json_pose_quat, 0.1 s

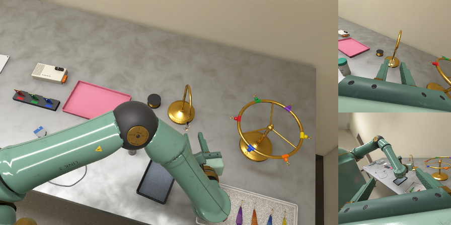R 468 -202 293, 1 100 -7, 100 -1 -7, 110. L 573 176 143, 45 85 -26, 89 -46 1, 31. Camera 261 -53 897, 34 38 -86, 82 -57 7
{"right": {"position": [0.468, -0.202, 0.293], "rotation": [0.496, -0.536, -0.497, -0.469], "gripper": 0.110}, "left": {"position": [0.573, 0.176, 0.143], "rotation": [0.310, -0.679, -0.414, -0.521], "gripper": 0.031}}

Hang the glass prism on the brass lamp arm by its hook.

{"left": {"position": [0.557, 0.146, 0.152], "rotation": [0.312, -0.678, -0.414, -0.521]}}
